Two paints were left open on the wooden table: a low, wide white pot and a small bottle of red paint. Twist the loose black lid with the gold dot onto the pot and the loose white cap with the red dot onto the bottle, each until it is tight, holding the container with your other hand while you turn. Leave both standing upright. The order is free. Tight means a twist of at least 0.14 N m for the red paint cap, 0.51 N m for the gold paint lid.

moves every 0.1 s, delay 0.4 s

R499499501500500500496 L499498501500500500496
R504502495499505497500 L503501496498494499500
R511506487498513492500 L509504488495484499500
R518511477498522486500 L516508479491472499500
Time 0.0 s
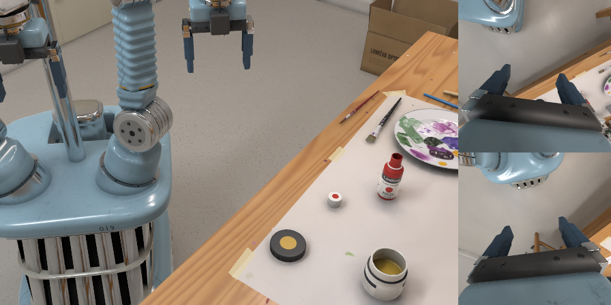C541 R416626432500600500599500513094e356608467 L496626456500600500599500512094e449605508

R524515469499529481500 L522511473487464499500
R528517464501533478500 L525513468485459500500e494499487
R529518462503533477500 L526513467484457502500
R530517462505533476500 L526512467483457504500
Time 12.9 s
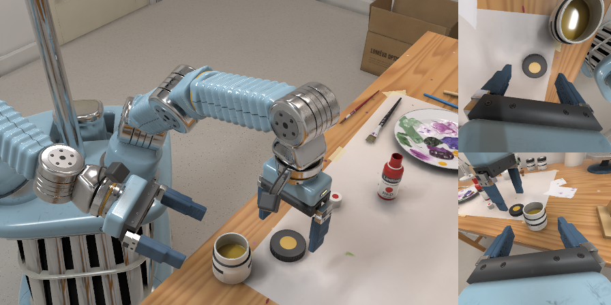C541 R488658380591534475473500404090e370622440 L526661387500600500426500567090e479634443

R499499500
L498498501
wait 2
R500499500 L499500501500500500492
R506504498 L499506502
R513510496499499500500 L499514502
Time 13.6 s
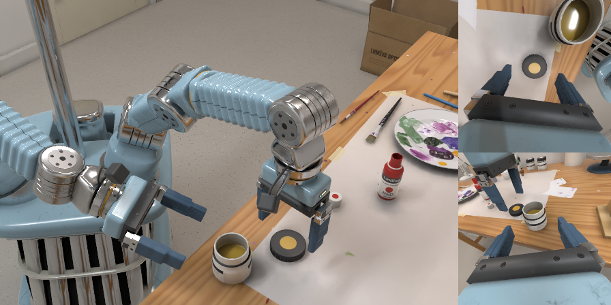C541 R488658380591534475473500404090e370622440 L526661387500600500426500567090e479633443

R521513495 L499520502499500499500
R525514493 L499521502
R525511494 L498516502
R522509494 L499510501
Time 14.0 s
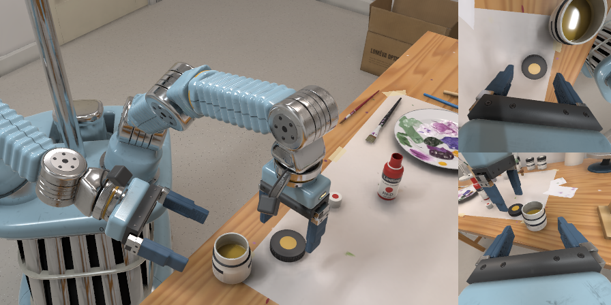C541 R490660379591534475474500403090e372624439 L526664387499600500426499567082e477632444

R517505495
R513503497 L499500501
R506500499 L499498501
hold
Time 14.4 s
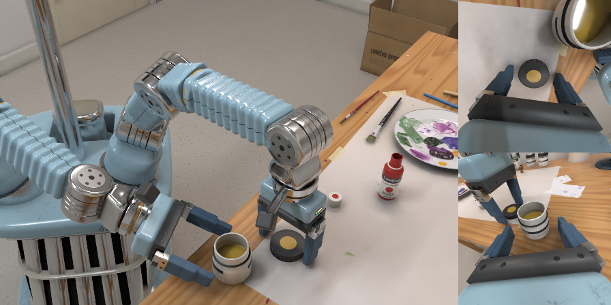C541 R500666376591534476474499403090e382631436 L526671387500600500426500567082e472628446

hold
hold
R499498501500500499460 L499498501500500500460
R499498501500500500460 L499498501500500500460
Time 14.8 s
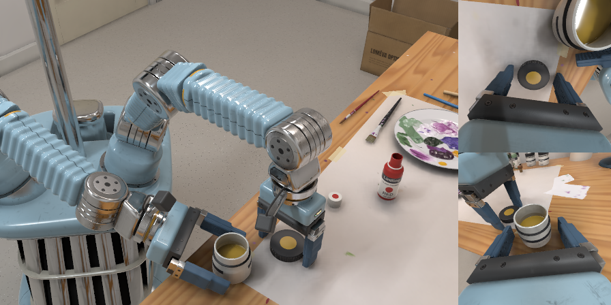C541 R504667375591534476474499403090e386633436 L526672387500600500426501567082e472628446

R499498500500500500460 L499498501500500500460
R499498501500500500460 L499498501500500500460
R499498501500500500490 L499498501500500500490
R499498501500500500490 L499498501500500500490
R500495503500500500490 L500493501500499500490
